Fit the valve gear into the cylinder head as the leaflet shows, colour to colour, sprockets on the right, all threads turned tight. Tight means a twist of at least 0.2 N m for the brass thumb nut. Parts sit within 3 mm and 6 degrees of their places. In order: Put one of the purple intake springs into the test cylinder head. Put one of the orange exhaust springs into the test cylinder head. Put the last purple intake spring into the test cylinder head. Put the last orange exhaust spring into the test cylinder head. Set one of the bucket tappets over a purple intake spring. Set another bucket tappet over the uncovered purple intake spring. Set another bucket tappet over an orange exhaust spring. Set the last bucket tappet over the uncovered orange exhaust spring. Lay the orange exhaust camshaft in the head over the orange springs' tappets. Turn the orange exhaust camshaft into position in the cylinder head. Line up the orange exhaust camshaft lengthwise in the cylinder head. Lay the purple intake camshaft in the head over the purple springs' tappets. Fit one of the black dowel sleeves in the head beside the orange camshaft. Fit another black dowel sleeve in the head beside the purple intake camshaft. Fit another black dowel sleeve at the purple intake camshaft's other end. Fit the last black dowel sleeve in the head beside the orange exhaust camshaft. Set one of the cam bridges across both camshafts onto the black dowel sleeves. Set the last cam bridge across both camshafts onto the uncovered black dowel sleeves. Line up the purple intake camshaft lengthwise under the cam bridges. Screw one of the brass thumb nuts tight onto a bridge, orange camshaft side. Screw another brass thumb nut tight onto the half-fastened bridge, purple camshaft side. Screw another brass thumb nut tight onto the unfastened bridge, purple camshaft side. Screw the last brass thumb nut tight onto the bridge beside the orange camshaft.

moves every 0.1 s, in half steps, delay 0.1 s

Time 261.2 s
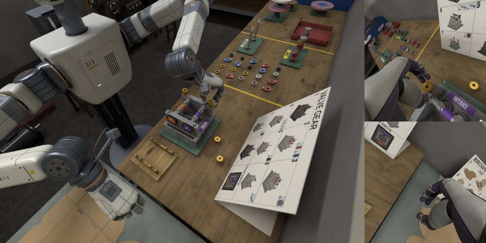C554 R458631277500600500582500443024t515527624i523566626m507567625r491540566l479539559e355587280 L521624364500600500416500446028t515474625i524432625m506432625r490459565l479461559e511559432

L497498499500390500500t500497500i500504500e462488427
L500498500500404500500t501500499i500505500m500505500
L503502501501424502500i500505500m500505500
L503502501501472502500t501496499i499500500m500501500
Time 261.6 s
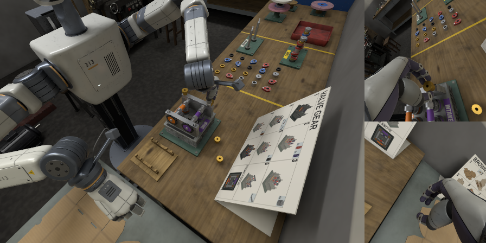C554 R458631277500600500582500443024t515527624i523566626m507567625r491540566l479539559e355587280 L520624364501600500473500404021t514473624i524437625m506437625r490459565l479461559e504555418

L500502500500528500500t501490499i499500500m500501499l500500499e496488506
L497500499500574500500t501486497i499501499m500502498r500500497l500500497
L498500501500598500500t500486497i499504499m500504498l501500497
L501500502500608500500i499506498m500506498e511472564
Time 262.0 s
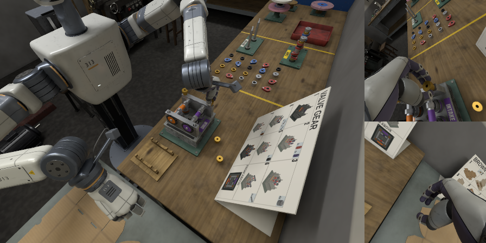C554 R458631277500600500582500443024t515527624i523566626m507567625r491540566l479539559e355587280 L520624363500600500450500413018t516470624i524436625m507436625r490459564l479461557e503555419

L502500504500612500500t499489497r499500497l501499498
L501500502500612500500l500500498
L501500502500612500500t499488497r500500497l500500498
L501500502500612500500t498488497r500499497l500500498
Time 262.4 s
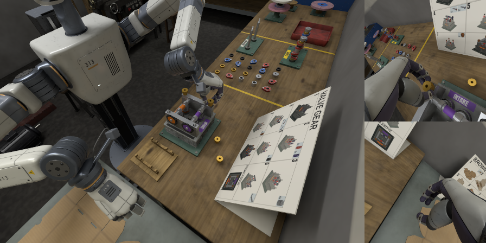C554 R458631277500600500582500443024t515527624i523566626m507567625r491540566l479539559e355587280 L520624363500600500404500473018t516470625i523437625m507437625r490459561l479461555e507551433

L501500502498612501500
L503500501498614501500r500499497l500499498e525538610
L501500502498612501500
L501500502499606498500
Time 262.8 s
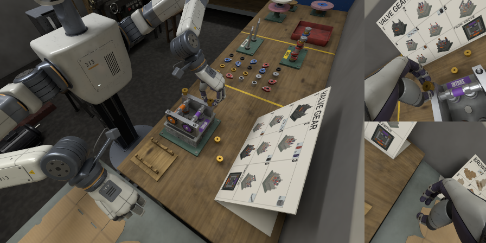C554 R458631277500600500582500443024t515527624i523566626m507567625r491540566l479539559e355587280 L520624363499600500408499540018t515470625i523438625m507437625r490459558l479460553e512556454

L503500501497600499500r500499499l500499499e514548569
L503500501498594501500
L503500501498590501500
L503500501498588501500e519566515
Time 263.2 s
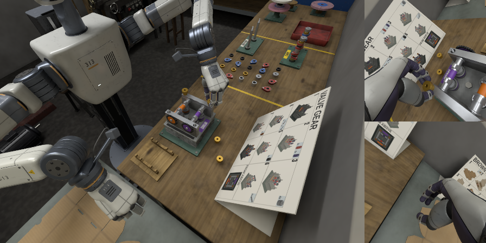C554 R458631277500600500582500443024t515527624i523566626m507567625r491540566l479539559e355587280 L520624364499600501464499593018t515470625i524437625m507437625r490458556l478459551e515565468

L503500501498590501500e526590498
L503500501498594501500e528600475
L503500501498600501500
L502500499498606501500
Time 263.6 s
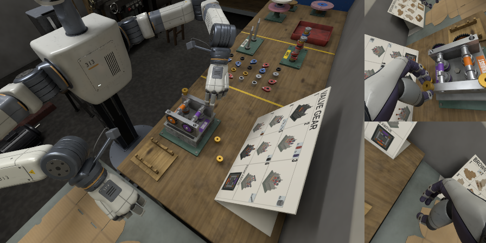C554 R458631277500600500582500443024t515527624i523566626m507567625r491540566l479539559e355587280 L520624364500600501528499596018t515470625i524437625m507436625r490458556l478459551e520581468

L502500499498600501500t499494499i500503500m500503499
L502500499501586502500t500501500i500501500m500501500
L500500500501560502500t500502500i500498500m500498500
L500500500500530500500t500504500i500496500m500496500
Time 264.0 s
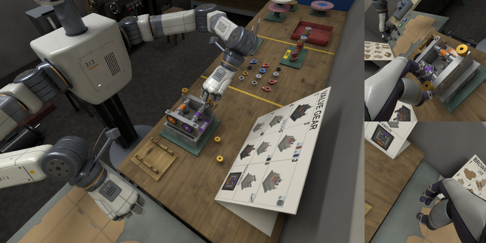C554 R458631277500600500582500443024t515527624i523566626m507567625r491540566l479539559e355587280 L520624364500600500580500560020t515471625i524437626m507436626r490458556l478459551e522589454

Lt499504500i500495500m500495500
Li500498500m500497500
L500500500i500499500r500501504l501502502
L499500498500494500500l501502505
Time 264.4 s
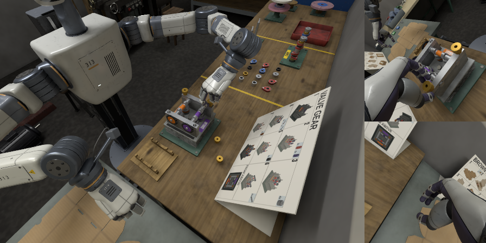C554 R458631277500600500582500443024t515527624i523566626m507567625r491540566l479539559e355587280 L520624364500600500584500554028t515475625i524432626m507431626r490458556l478459551e522589450

L501500497500472500500r500503505l500501504
L501500502500446500500t500499500r500501505l500500503e499490552
L501500502500420500500r500500504l500500502
L501500502500402500500r500499503
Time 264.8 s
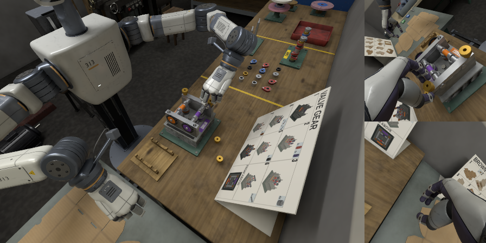C554 R458631277500600500582500443024t515527624i523566626m507567625r491540566l479539559e355587280 L521624364500600501568500573028t515475625i524432626m507431626r490460563l478461556e522589455

L498500501500398500500r500500502l500500502e487464569
L498498501498402501500
L499498498498408501500l500500502e485452534
L499500498500410500500
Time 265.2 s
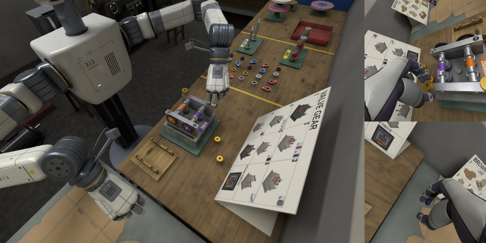C554 R458631277500600500582500443024t515527624i523566626m507567625r491540566l479539559e355587280 L521624364500600500505500600028t515475625i524432626m507431626r491460565l478461558e520582468

L499498498500410500500
L499500498500406500500e492452475
L500500500500404500500
L500498500500398500500e491448436
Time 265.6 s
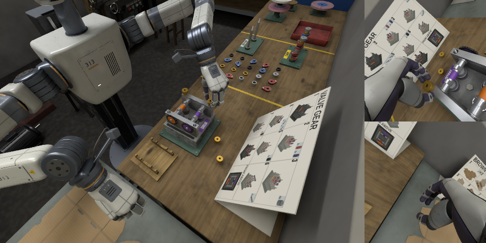C554 R458631277500600500582500443024t515527624i523566626m507567625r491540566l479539559e355587280 L520624364499600500444499583028t515474625i524432626m507431626r491460565l478461559e518573468

L502500499500392500500
L501498497499388498500
L501500497502388499500e483466392
L499500498502388499500
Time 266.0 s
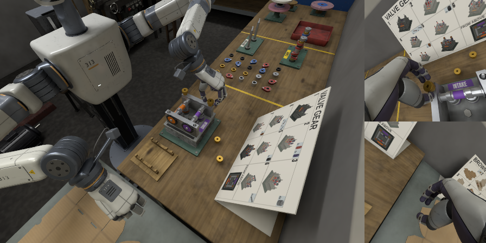C554 R458631277500600500582500443024t515527624i523566626m507567625r491540566l479539559e355587280 L521624364500600499402500521028t515474625i524432626m507431626r491460565l478461559e516564453

L497500499503388501500e474478397
L497502499501388502500e462466403
L500500500501388502500t500494500i500504500m500504500e451458408
L498500501501390502500t500493500i500506500m500506500e453470418
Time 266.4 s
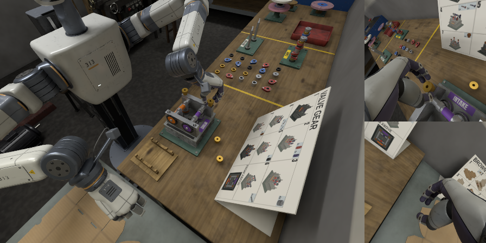C554 R458631277500600500582500443024t515527624i523566626m507567625r491540566l479539559e355587280 L521624364500600499416500446027t515474625i524432626m507431626r491460565l478461559e511558432

L497498499500390500500t500498500i500506500m500506500e462490427
L502500499500404500500t501500499i500506500m500506500
L502500499501422502500i499501499m500504499
L500502500501474502500t501491498i499503499m499503498e498506487
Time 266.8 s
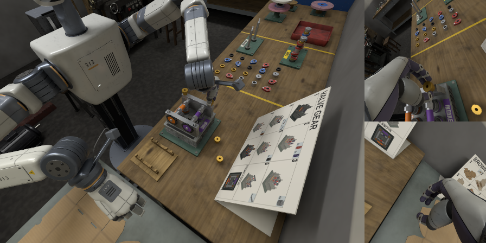C554 R458631277500600500582500443024t515527624i523566626m507567625r491540566l479539559e355587280 L521624364501600500473500404020t514473625i524438626m507437626r491460565l478461559e503555418

L497502499500528500500t501485497i499503499m499504498r499500498l501500498
L497500499500572500500t502483496i499505498m499506497r500500497
L498500501500598500500t500485496i499506498r500500497l501499497
L501500502500610500500i499507498r500500497e508470563
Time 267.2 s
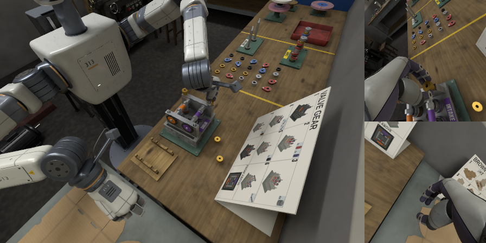C554 R458631277500600500582500443024t515527624i523566626m507567625r491540566l479539559e355587280 L520624363500600500451500413017t516470625i524437626m506437625r490460563l479461557e504555419

L501500502500612500500r500500497l501500498e517482576
L501500502500612500500t498486496r500500497l500500498
L501500502500612500500
L501500502500612500500r500499497l500500498
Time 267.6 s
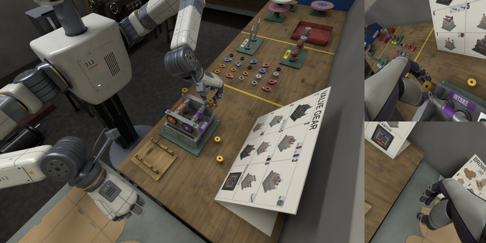C554 R458631277500600500582500443024t515527624i523566626m507567625r491540566l479539559e355587280 L520624363500600500404500473017t516470625i524438626m506437625r490460560l479460555e507551433

L501500502500612500500e526522608
L501500502498614501500t498486496l500499498
L501500502498612501500r499499498l500499498e520544606
L504500503497606499500
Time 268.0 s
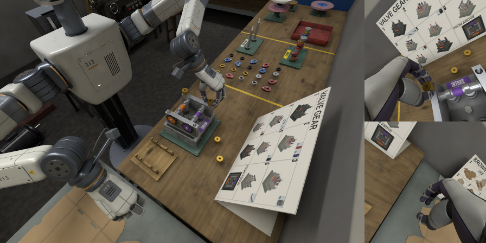C554 R458631277500600500582500443024t515527624i523566626m507567625r491540566l479539559e355587280 L520624363499600500413499550017t515470625i524438626m506437625r490459558l479460552e512556454

L504500503499598498500
L503500501500592500500t497487496r500498499l500499499e513546549
L503500501498590501500
L503500501498590501500e520564517
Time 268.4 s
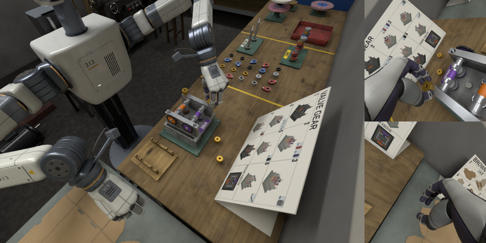C554 R458631277500600500582500443024t515527624i523566626m507567625r491540566l479539559e355587280 L520624364500600501464499593017t515470625i524438626m506437625r490458556l478458551e515565468

L503500501498592501500e526588498
L503500501498596501500t495488497e528600475
L503500501498600501500
L500500500500606500500
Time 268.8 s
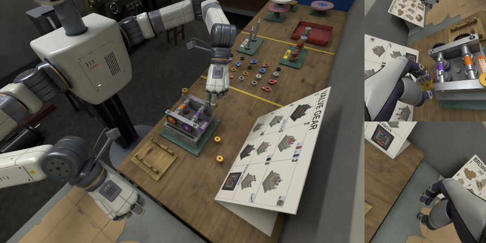C554 R458631277500600500582500443024t515527624i523566626m507567625r491540566l479539559e355587280 L521624364500600500527500596017t516469625i524436626m505438625r490457556l478458551e520581468

L496500500500602500500t499494498i499505498m501502499
L494500501501588502500t504501500i500501500m500499500
L495500503501546502500t504503500i500499500m500496501
L497498504500488500500t503504500i500496500m500495501
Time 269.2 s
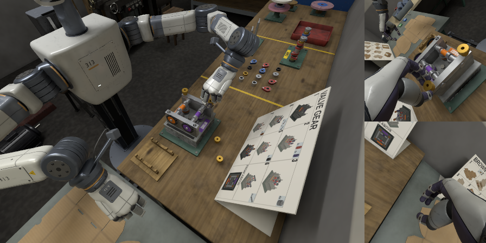C554 R458631277500600500582500443024t515527624i523566626m507567625r491540566l479539559e355587280 L521624363499600500580500560019t514471625i524436626m506438625r490457556l478458551e522589454

L500500504501438497500t501504500i500495500m500493501r500501502l500501501e498488555
L502500504501406497500m500496500r500504503l501503503
L500498500500396500500t500501500i500499500r500501505l500501504e488464575
L499498498498400501500m501500500r500501504l500501503
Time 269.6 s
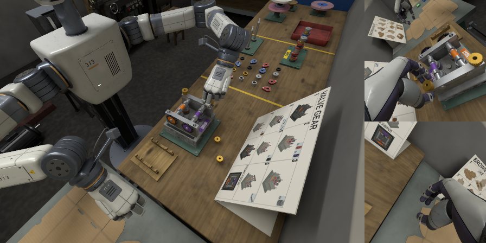C554 R458631277500600500582500443024t515527624i523566626m507567625r491540566l479539559e355587280 L521624364500600501545499589029t516475625i524431626m506432625r490459558l478460553e522587461

L499498498497404499500r500499505l501500506e484452541
L500500500497408499500t499500500r500501505
L500500500498408501500
L500500500500406500500r500500502l500500501e491452482
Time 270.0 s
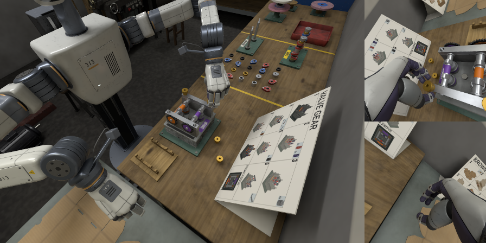C554 R458631277500600500582500443024t515527624i523566626m507567625r491540566l479539559e355587280 L520624364500600500479500598028t515475625i524431626m506432626r490460564l479461559e519578470

L499498498500402500500r500500501e491444460
L499498498500398500500
L499500498500392500500e491452418
L501500497500386500500
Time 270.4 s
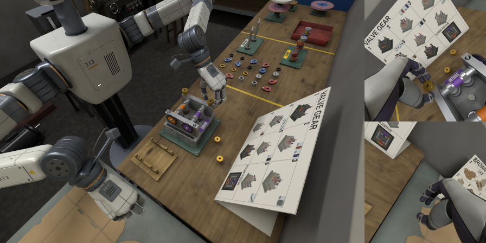C554 R458631277500600500582500443024t515527624i523566626m507567625r491540566l479539559e355587280 L520624364499600500421500562028t515475625i524431626m507432626r490460566l479461559e517569464

L501500497500384500500e482462391
L499500498502384499500t500494500i500507500m500506500
L500500500503384501500e476482392
L497502499503390501500t500494500i500508500m500506500e467476400
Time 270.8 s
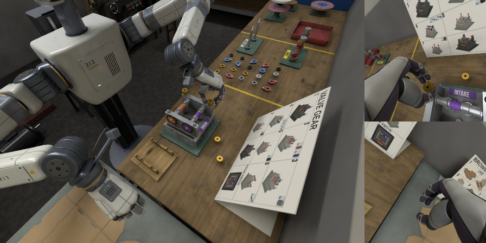C554 R458631277500600500582500443024t515527624i523566626m507567625r491540566l479539559e355587280 L521624364501600499401500486023t515473625i524435626m507435626r490460566l479461559e514561443

L498502501503406501500t501500499i500508499m500506499e461466419
L500500500501436502500t502496499i499503499m500502499e467472447
L499500498501488502500t502491498i499504498m500503498r500500499
L497500499501538502500t502487497i499504498m499504498r500500497l500500497
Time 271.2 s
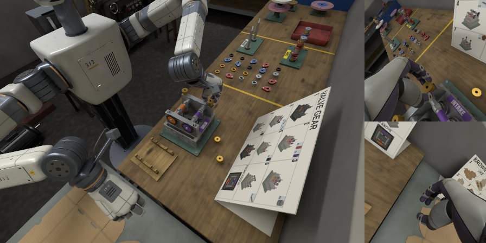C554 R458631277500600500582500443024t515527624i523566626m507567625r491540566l479539559e355587280 L521624364500600500424500435019t514473625i524440626m507438626r490460566l479461559e508556427

L498498501500572500500l501500497
L501500502500588500500t501490497r500500497
L501500502500596500500t498491498r500500497l501499498
L500500500500598500500t495490497i498506498l500500498
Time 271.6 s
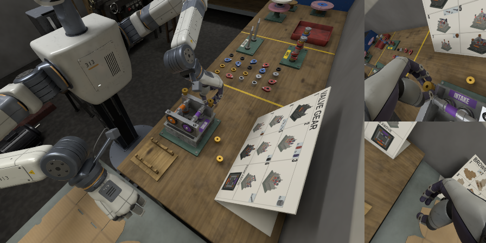C554 R458631277500600500582500443024t515527624i523566626m507567625r491540566l479539559e355587280 L520624364500600500404500473017t518471624i525439626m506439625r490460563l479461557e510555436

L501500502500598500500t493489497m501505498r500500497l500500498
L501500502498598501500t493488497i499507498r500500497l500500498e518532591
L502500504500596500500i499507498l500499498
L501500502498592501500t492487496m500505498r500499498l500499498
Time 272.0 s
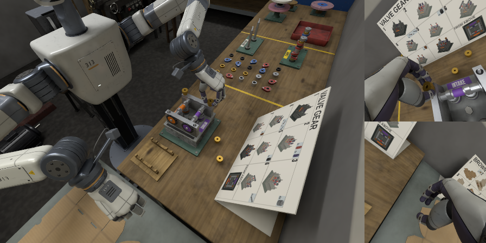C554 R458631277500600500582500443024t515527624i523566626m507567625r491540566l479539559e355587280 L520624363500600500412500548017t519471625i524439625m506438625r490460559l479460554e514560454

L501500502498580501500l500499498
L504500503498560501500e503524543
L501500502500532500500r499499499l500499499
hold
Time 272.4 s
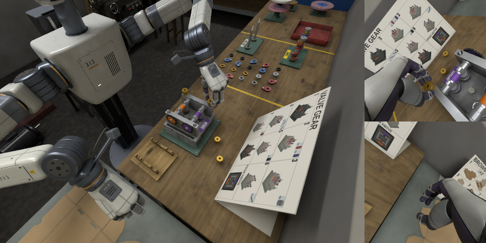C554 R458631277500600500582500443024t515527624i523566626m507567625r491540566l479539559e355587280 L521624364500600499446501584017t515470625i524437626m506439625r490459557l478459551e516567467

L499500498
Lt495488496r500499499
hold
hold
hold
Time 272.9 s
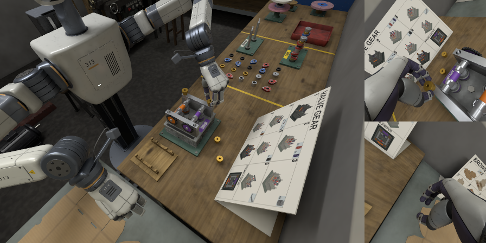C554 R458631277500600500582500443024t515527624i523566626m507567625r491540566l479539559e355587280 L521624364500600500447500585017t515471624i524437626m506439625r490458556l478458551e516567467

hold
Lt500492498i499506498m500502499r500499500
Lt502498500i500502500m500501500r500499500
Lt502502500i500499500m500498500r500501500
Lt502504500i500496500m500496500r500501500
Lt501504500i500496500m500495500
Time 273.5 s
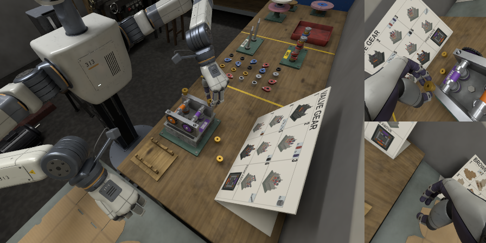C554 R458631277500600500582500443024t515527624i523566626m507567625r491540566l479539559e355587280 L521624364500600500447500585019t512472624i524436626m506438625r490458556l478458551e516567467

Lt501503500
Lt501501500i500497500m500497500r500501502l500501501
Lt502499500i499499499r500503503l500500503
L500500500500496500500r500501506l500501503
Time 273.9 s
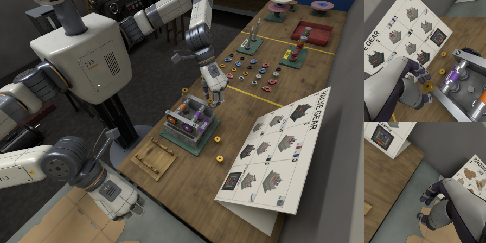C554 R458631277500600500582500443024t515527624i523566626m507567625r491540566l479539559e355587280 L520624364500600500447500585027t513475624i524432626m506434625r490459557l478459552e516567467

L500500500500476500500l501502506
L500500500500456500500r500500503
L500500500500446500500r500500502l500500503
L500500500500450500500r500500502l500500502
